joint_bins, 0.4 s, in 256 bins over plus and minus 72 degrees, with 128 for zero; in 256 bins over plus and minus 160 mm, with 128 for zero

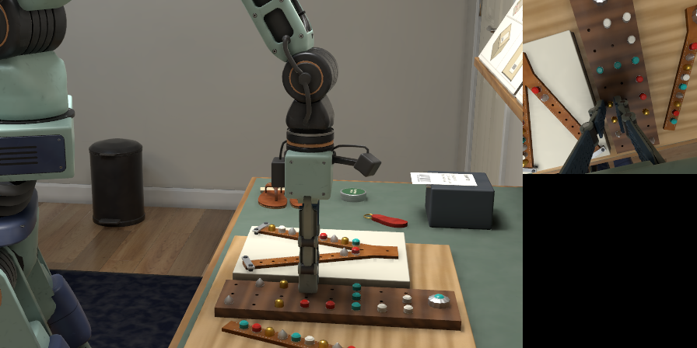R joints 44 44 9 106 -14 30 -7, 414 -291 48, 1 -1 -100, -33 -94 1, 20. Torso joints 402. Base. Camera 119 -1340 498, 20 94 -27, 98 -21 0

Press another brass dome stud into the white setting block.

128 128 128 128 128 128 128 0 128 128 128 128
